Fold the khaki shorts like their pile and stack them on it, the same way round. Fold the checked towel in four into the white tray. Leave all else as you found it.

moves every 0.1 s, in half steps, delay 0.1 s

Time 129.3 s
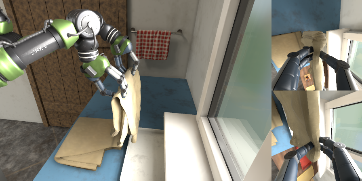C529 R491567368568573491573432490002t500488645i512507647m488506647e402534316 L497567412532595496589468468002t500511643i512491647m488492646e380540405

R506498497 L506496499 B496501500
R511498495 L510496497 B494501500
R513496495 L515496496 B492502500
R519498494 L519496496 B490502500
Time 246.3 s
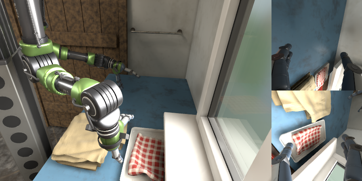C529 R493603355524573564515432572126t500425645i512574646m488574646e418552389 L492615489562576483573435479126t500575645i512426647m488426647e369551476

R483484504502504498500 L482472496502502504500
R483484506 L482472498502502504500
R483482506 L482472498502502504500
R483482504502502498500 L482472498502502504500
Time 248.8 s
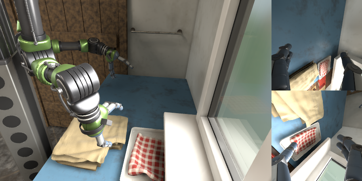C529 R484592358530570565517429569106t500438646i512561647m488561647e412550397 L481597487554582481578443473126t500575645i512426647m488426647e359547470

R524520505494496503500t500511500i500488500m500488500
R530524503491496505500t500511500i500488500m500489500
R534526504491494505500t500511500i500488500m500488500
R536528504491494507500t500511500i500488500m500488500
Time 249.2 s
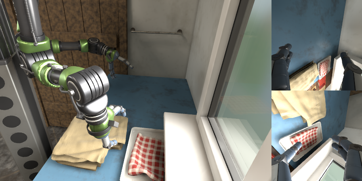C529 R488596358527573563517432572079t500451646i512547647m488547647e412550394 L481597487554582481578443473126t500575645i512426647m488426647e359547470

R536532504491494507500t500511500i500488500m500488500
R534532504489494507500t500512500i500488500m500488500
R534532504489494505500t500512500i500488500m500488500
R532532506489494505500t500512500i500488500m500488500
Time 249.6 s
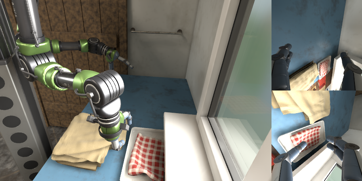C529 R494601359522577560517437576051t500465646i512533647m488533647e415551390 L481597487554582481578443473126t500575645i512426647m488426647e359547470

R532532506489494505500t500513500i500488500m500488500
R530532505489494507500t500513500i500488500m500487500
R530532503491494507500t500505499i500496499m500496499
R528532503491492507500t500514494i500488496m500488496
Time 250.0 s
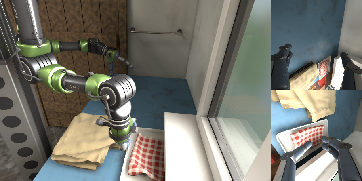C529 R499606360517581556516442580022t500480646i512519647m488519647e417552386 L481597487554582481578443473126t500575645i512426647m488426647e359547470

R528534503491494505500t500503499i500498499m500498499
R524534503489494505500t500511497i500492498m500491498
R524534503487494505500t500497503i500501502m500501502
R522532503485496504500t500503499i500497499m500497499 L498498500
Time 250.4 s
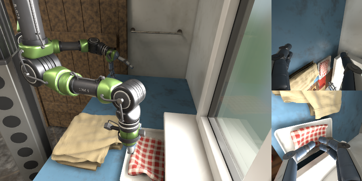C529 R503612360512584552515446583006t500489643i512512645m488512645e421553383 L481597487554582481578443473126t500575645i512426647m488426647e359547470

R522532505485496504500t500496502i500503501m500503501
R522532503483498504500t500497501i500502501m500502501
R522534503483498504500t500496502
R522534503484498502500
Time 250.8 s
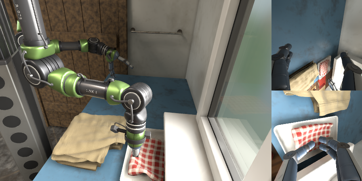C529 R507618361509589545515454588011t500486645i512514646m488514646e424553381 L481597487554582481578443473126t500575645i512426647m488426647e358547470

R520534504486496502500
R518534504486496502500
R518534502484496502500
R516534502484498502500
